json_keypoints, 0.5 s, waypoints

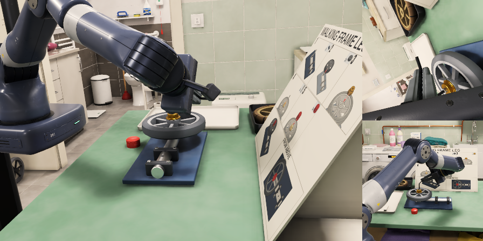R 640 -99 979, 5 87 -49, -4 -49 -87, 4. Base. Camera 869 -825 1170, -33 89 -30, 94 32 -7
{"arm": {"points": [634.4, -203.5, 1038.1, 640.6, -93.3, 989.4, 639.6, -105.2, 968.3]}, "base": [0.0, 0.0, 0.000]}

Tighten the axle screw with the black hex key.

{"arm": {"points": [604.9, -212.9, 1036.5, 635.9, -108.1, 985.9, 633.1, -117.5, 968.5]}}
